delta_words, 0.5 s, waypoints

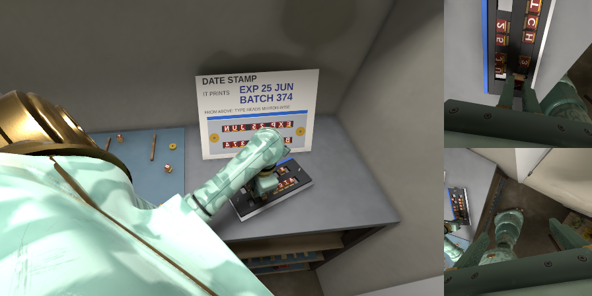R 453 136 25, 1 100 1, 69 0 -72, 110. L 99 591 318, -1 100 -1, 38 0 -93, 15. Base. Head 46 51. Camera 669, 0 77 63, 100 0 0

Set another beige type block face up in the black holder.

R left 1 L right 13 down 4 near 5 ccw 5 close 15 B500500500
